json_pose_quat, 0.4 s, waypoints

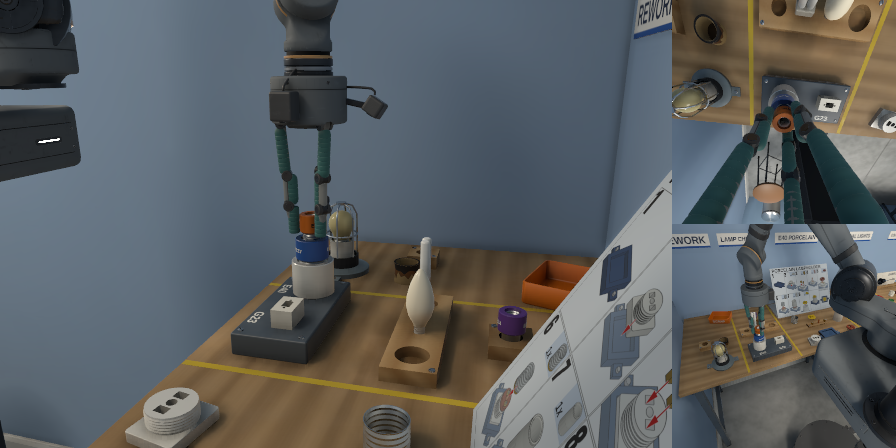R 456 240 133, -1 0 -100, 75 -67 0, 32. Camera 687 -436 326, -27 93 -26, 96 27 -2
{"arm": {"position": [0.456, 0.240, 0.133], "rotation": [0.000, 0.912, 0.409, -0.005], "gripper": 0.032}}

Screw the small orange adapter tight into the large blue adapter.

{"arm": {"rotation": [0.003, 0.911, 0.412, -0.004], "gripper": 0.047}}
